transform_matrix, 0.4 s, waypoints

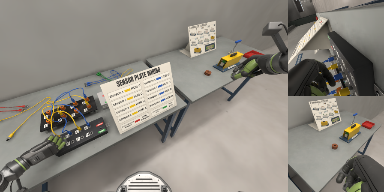R 468 -361 340, 29 37 -88, 77 -63 -1, 11, tips 17 29 106, 17 65 108, 6 44 74, -10 40 66, -22 39 60. L 313 438 66, 88 23 -41, -25 97 0, 13, tips 17 -27 106, 17 -67 108, 6 -43 74, -10 -41 62, -22 -40 56. Base. Head 0 48. Camera 99 0 620, 67 0 -74, 0 -100 0
right matrix: 0.563 0.773 0.293 0.468 0.681 -0.634 0.366 -0.361 0.469 -0.007 -0.883 0.340; gripper: 0.011; thumb: 0.017 0.029 0.106; index: 0.017 0.065 0.108; middle: 0.006 0.044 0.074; ring: -0.010 0.040 0.066; little: -0.022 0.039 0.060
left matrix: -0.398 -0.251 0.883 0.313 -0.104 0.968 0.228 0.438 -0.912 -0.001 -0.411 0.066; gripper: 0.013; thumb: 0.017 -0.027 0.106; index: 0.017 -0.067 0.108; middle: 0.006 -0.043 0.074; ring: -0.010 -0.041 0.062; little: -0.022 -0.040 0.056
base: 0.000 0.000 0.000
head: 0.000 0.839

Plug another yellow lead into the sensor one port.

right matrix: 0.562 0.773 0.293 0.466 0.681 -0.634 0.367 -0.362 0.469 -0.007 -0.883 0.341; little: -0.021 0.039 0.059
left matrix: -0.429 -0.251 0.868 0.296 -0.110 0.968 0.225 0.423 -0.897 0.001 -0.443 0.153; index: 0.017 -0.068 0.108; ring: -0.010 -0.041 0.065; little: -0.021 -0.040 0.059
head: -0.001 0.837
